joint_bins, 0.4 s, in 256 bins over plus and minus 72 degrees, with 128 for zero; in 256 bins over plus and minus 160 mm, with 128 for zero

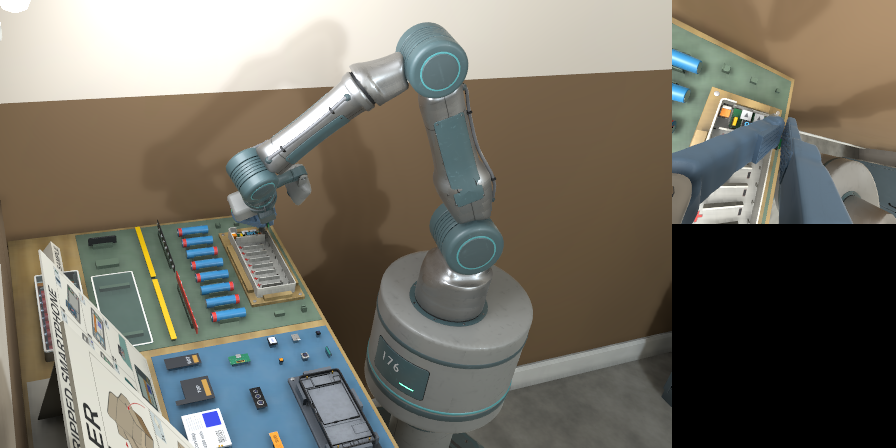R joints 32 17 117 -39 69 -81, 289 -330 63, -51 -37 -78, -84 40 36, 2. Torso joints 36. Base. Camera 1198 658 958, -63 -55 -55, -71 69 13

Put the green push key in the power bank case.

132 130 127 125 128 126 1 128 128 128 128
